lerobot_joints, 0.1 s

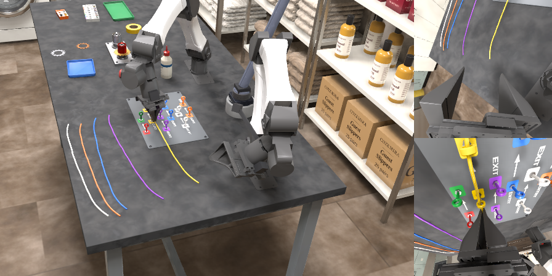R joints 49 33 81 58 72 -45, 311 29 31, -16 30 -94, -98 -12 13, 2. L joints -77 -19 137 75 51 22, 199 367 113, 58 -30 -75, -81 -32 -49, 75. Camera 593 1332 940, -27 -76 -59, -95 30 6
{"right_j1.pos": 49.3, "right_j2.pos": 33.3, "right_j3.pos": 81.1, "right_j4.pos": 58.2, "right_j5.pos": 71.6, "right_j6.pos": -45.1, "right_grip.pos": 3, "left_j1.pos": -77.2, "left_j2.pos": -19.1, "left_j3.pos": 136.6, "left_j4.pos": 75.0, "left_j5.pos": 50.6, "left_j6.pos": 21.8, "left_grip.pos": 100}

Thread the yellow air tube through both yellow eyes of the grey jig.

{"right_j1.pos": 48.9, "right_j2.pos": 32.3, "right_j3.pos": 82.4, "right_j4.pos": 58.1, "right_j5.pos": 71.6, "right_j6.pos": -45.7, "right_grip.pos": 0, "left_j1.pos": -77.2, "left_j2.pos": -19.1, "left_j3.pos": 136.6, "left_j4.pos": 75.0, "left_j5.pos": 50.6, "left_j6.pos": 21.8, "left_grip.pos": 100}
